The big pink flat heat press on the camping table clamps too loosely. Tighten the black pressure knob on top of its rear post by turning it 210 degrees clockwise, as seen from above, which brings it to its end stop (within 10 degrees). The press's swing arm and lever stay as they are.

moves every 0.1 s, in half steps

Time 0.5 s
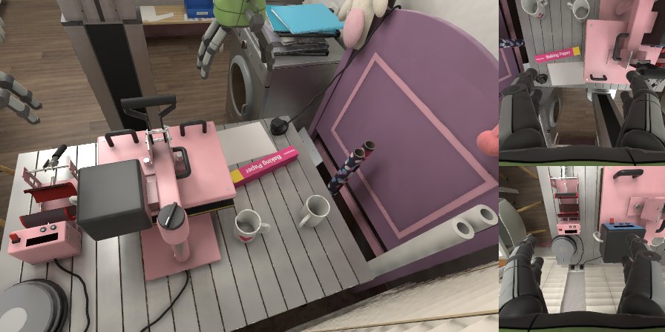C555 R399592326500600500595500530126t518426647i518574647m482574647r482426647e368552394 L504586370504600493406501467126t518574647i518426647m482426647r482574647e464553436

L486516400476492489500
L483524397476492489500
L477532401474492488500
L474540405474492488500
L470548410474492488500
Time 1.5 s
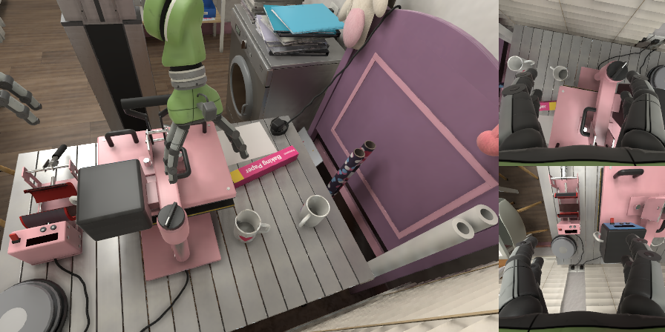C555 R399592326500600500595500530126t518426647i518574647m482574647r482426647e368552394 L492610322523587457411501454126t518574647i518426647m482426647r482574647e456575421

L480530469487496496500
R499498504 L491514489
L498502501
hold
hold
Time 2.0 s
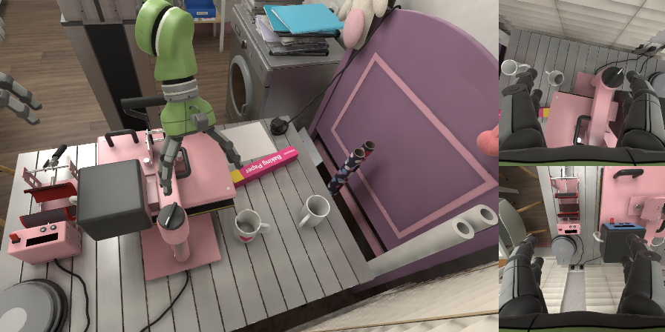C555 R399592326500600500595500530126t518426647i518574647m482574647r482426647e368552394 L490612319525585453412500453126t518574647i518426647m482426647r482574647e454578421

hold
hold
L497498503
hold
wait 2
L497520495
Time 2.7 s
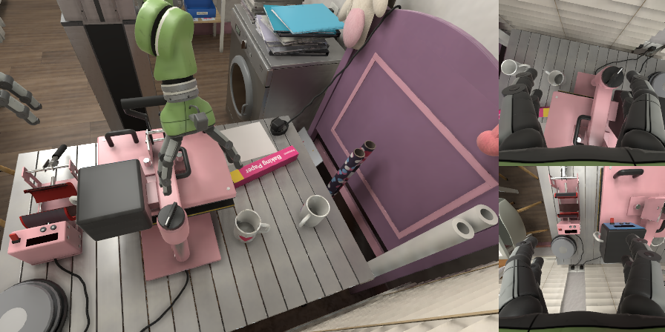C555 R399592326500600500595500530126t518426647i518574647m482574647r482426647e368552394 L490612319525585453412500453126t518574647i518426647m482426647r482574647e454578421

L494542484
L493554481
L494548484
L496540493
L501526498
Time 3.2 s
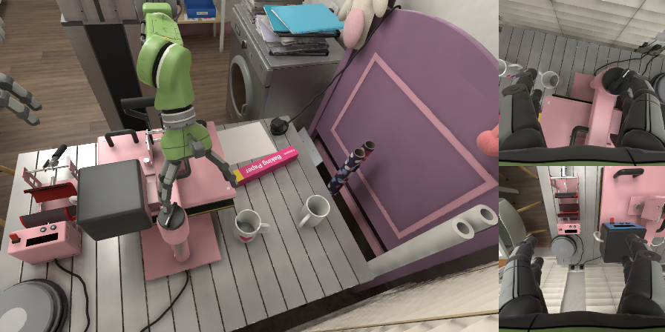C555 R399592326500600500595500530126t518426647i518574647m482574647r482426647e368552394 L489625315525585454412500453126t518574647i518426647m482426647r482574647e454579419

L511516505
L521506508
L521500506498500499500
L518500503
L519498499
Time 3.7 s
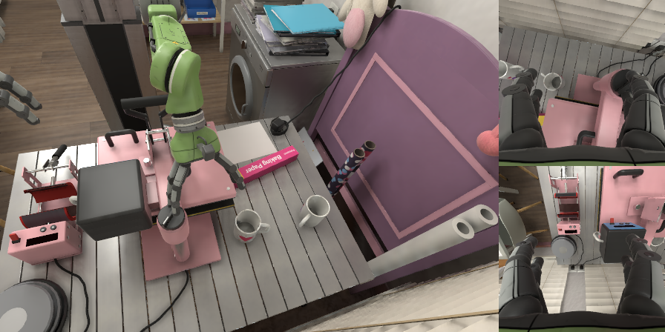C555 R399592326500600500595500530126t518426647i518574647m482574647r482426647e368552394 L494627315525585453412500453126t518574647i518426647m482426647r482576646e455580419

L518498495r500498501
L518496489
L515498486r500497501
L510496480
L505498476r500497501
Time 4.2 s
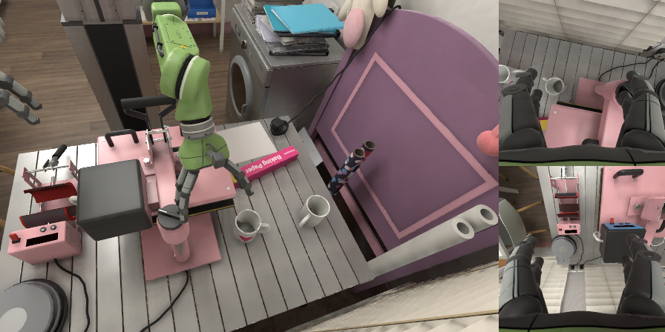C555 R399592326500600500595500530126t518426647i518574647m482574647r482426647e368552394 L498627311525585453412500453126t518574647i518426647m482426647r482572647e458576415

L499498477
L492498477r500501500
L487496480
L484496485r500503499
L480498490
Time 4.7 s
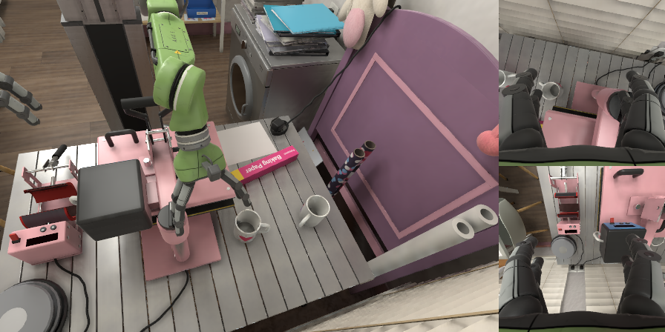C555 R399592326500600500595500530126t518426647i518574647m482574647r482426647e368552394 L496627305525585453412500453126t518574647i518426647m482426647r482571648e458570409

L477498493r500504498
L475496499r500505498
L478498504r500505498
L485498508r500505498
L491498508
